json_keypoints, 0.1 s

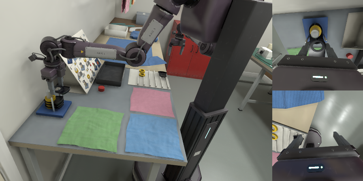R 494 -213 148, 0 0 -100, 0 -100 0, 110. L 212 688 128, 0 -1 -100, 80 -59 1, 57. Base. Camera -538 678 606, 73 -41 -55, -42 -90 12
{"right": {"points": [494.6, -212.7, 267.9, 494.4, -147.9, 147.8, 494.3, -277.9, 148.0]}, "left": {"points": [211.6, 688.6, 248.3, 242.9, 664.9, 128.6, 180.9, 710.7, 128.1]}, "base": [0.0, 0.0, 0.000]}

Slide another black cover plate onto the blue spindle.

{"right": {"points": [494.6, -212.9, 267.8, 494.5, -148.0, 147.8, 494.4, -278.0, 147.9]}, "left": {"points": [220.4, 712.6, 250.0, 249.1, 695.6, 129.9, 191.2, 729.7, 130.1]}, "base": [0.0, -0.2, 0.000]}
